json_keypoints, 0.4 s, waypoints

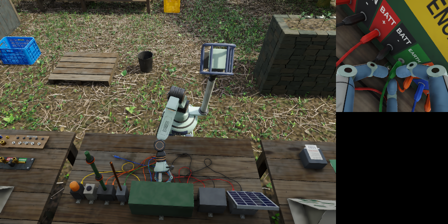R 678 -113 40, 78 13 -61, 29 -94 18, 16, tips 0 -16 132, 14 8 132, -14 8 132. Base. Camera 1264 -62 1359, -67 -2 -74, -3 100 0
{"arm": {"points": [584.3, -127.7, 113.6, 672.4, -95.6, 36.6, 683.0, -129.8, 43.1], "thumb": [0.0, -16.3, 131.9], "index": [14.0, 8.4, 132.1], "middle": [-13.8, 7.9, 132.2]}, "base": [0.0, 0.0, 0.000]}

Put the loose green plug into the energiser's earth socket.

{"arm": {"points": [569.0, -127.6, 105.1, 662.5, -99.6, 33.8, 670.5, -126.6, 39.6], "thumb": [0.0, -11.8, 133.0], "index": [10.7, 5.8, 132.3], "middle": [-11.3, 6.3, 132.4]}}
